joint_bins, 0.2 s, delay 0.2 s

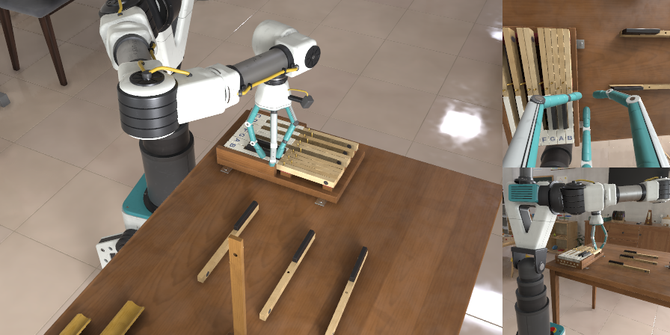R joints 112 60 -106 127 -89 88 15, 398 -215 841, 1 -8 -100, -64 -77 6, 28, tips 0 -17 199, 19 11 200, -19 11 200. Torso joints 242. Base. Camera 728 -1265 1764, -26 71 -66, 94 33 -2

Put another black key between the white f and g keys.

130 142 126 127 127 128 141 41 128 128 128 128 128 128 128 128 128 129 128 128 128
